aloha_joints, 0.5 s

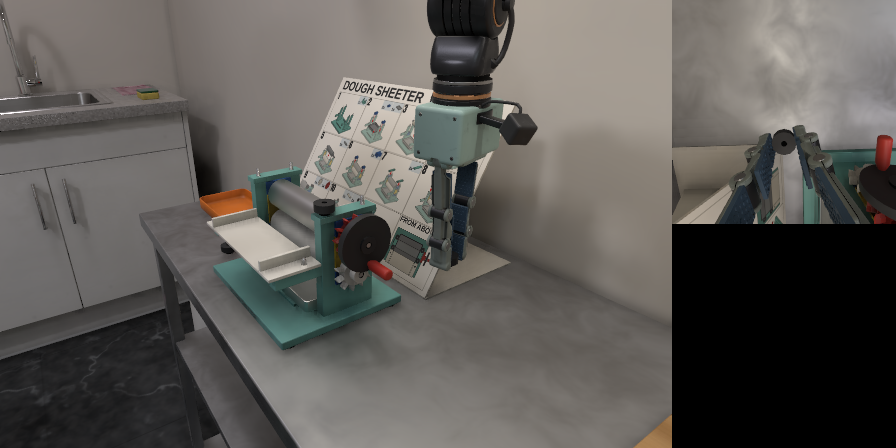R joints 25 49 35 89 -33 52 -83, 589 -16 905, 1 0 -100, -97 -24 -1, 25. Torso joints 387. Base. Camera 186 -389 1171, 49 78 -40, 84 -54 -2
[0.434, 0.860, 0.605, 1.548, -0.575, 0.902, -1.446, 0.18, 0.387, 0.000, 0.000, 0.000]

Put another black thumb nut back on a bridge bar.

[0.560, 0.689, 0.876, 1.672, -0.595, 1.066, -2.096, 0.00, 0.386, 0.000, 0.000, 0.000]
